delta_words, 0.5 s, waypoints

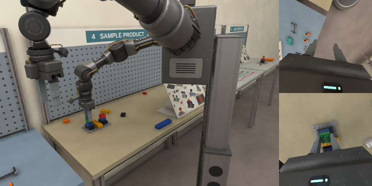R -322 503 1019, 0 100 0, -69 0 72, 31. L -275 195 526, 0 100 0, 83 0 -56, 54. Base. Camera 575, -1 32 95, 100 3 0

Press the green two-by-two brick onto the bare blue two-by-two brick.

R down 7 away 1 close 30 L right 0 B500500500
